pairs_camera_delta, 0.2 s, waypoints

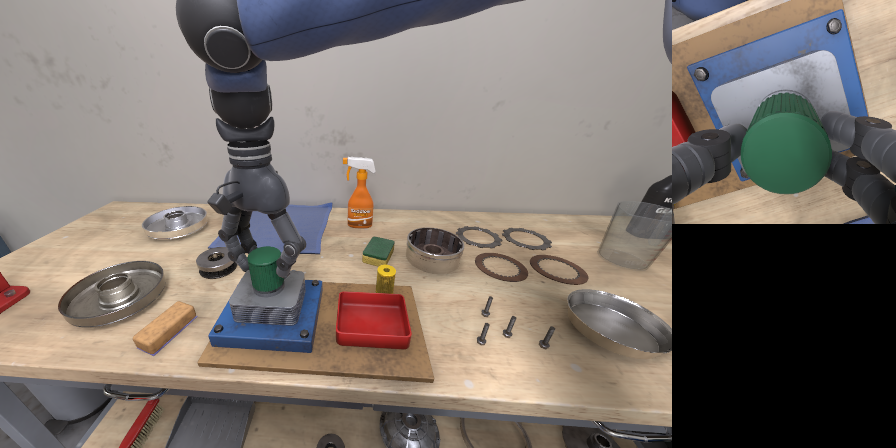R -124 67 486, 0 88 47, -89 -21 40, 49, tips 0 -36 176, 15 35 177, -15 34 177. Camera 432, 0 -88 -47

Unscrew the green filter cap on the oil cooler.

position x=-1 y=-1 z=-1 rotation rx=-0.1 ry=-14.6 rz=-7.7 grip=-15 thumb thumb_x=+0 thumb_y=+9 thumb_z=-2 index index_x=+0 index_y=-6 index_z=-1 middle middle_x=+0 middle_y=-5 middle_z=-1
